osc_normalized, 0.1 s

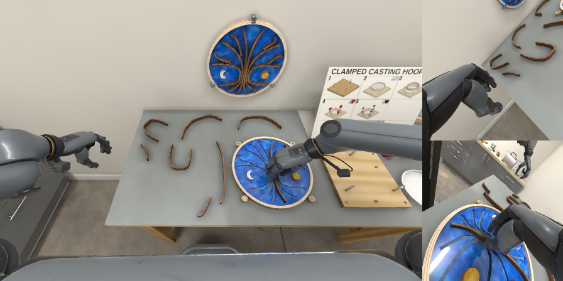R 384 -244 55, 0 7 -100, -1 100 7, 14, tips 17 31 123, 25 62 125, 6 62 124, -13 40 67. L 413 357 135, 0 0 -100, -97 26 0, 38, tips 17 -20 124, 26 -74 125, 6 -74 125, -13 -40 67. Base. Camera 124 -1 612, 59 -1 -81, -2 -100 0

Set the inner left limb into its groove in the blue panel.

[0.020, 0.025, 0.018, 0.000, 0.000, 0.014, 0.69, 0.000, 0.000, 0.000, 0.000, 0.000, 0.000, 0.000, 0.000, 0.000, 0.000, 0.000, 0.000, 0.000, 0.000, 0.000, 0.000, 0.000, 0.000, 0.21, 0.000, 0.000, 0.000, 0.000, 0.000, 0.000, 0.000, 0.000, 0.000, 0.000, 0.000, 0.000, 0.000, 0.000, 0.000]
